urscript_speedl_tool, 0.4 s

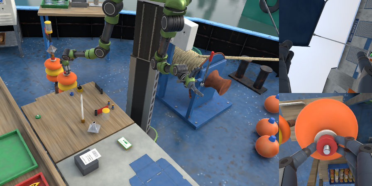R -554 1311 1858, 0 100 0, 64 0 -76, 34, tips 0 -25 144, 12 26 146, -12 26 146. L 410 747 1069, 25 -59 -77, 18 81 -56, 126, tips 0 75 145, 12 -74 147, -12 -74 147. Base. Camera 2178, 6 63 78, 100 -10 0

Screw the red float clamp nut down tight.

speedl(in_tool([0.001, -0.001, -0.001, -0.01, 0.00, 0.23]), a=5) # right
rq_move(219) # right
set_thumb([0.000, 0.034, -0.018]) # right
set_index([0.000, -0.028, -0.011]) # right
set_middle([0.000, -0.031, -0.011]) # right
speedl(in_tool([0.000, 0.000, 0.000, 0.00, 0.00, 0.00]), a=5) # left
rq_move(0) # left
set_thumb([0.000, 0.000, 0.000]) # left
set_index([0.000, 0.000, 0.000]) # left
set_middle([0.000, 0.000, 0.000]) # left
set_base([0.000, 0.000, 0.000])
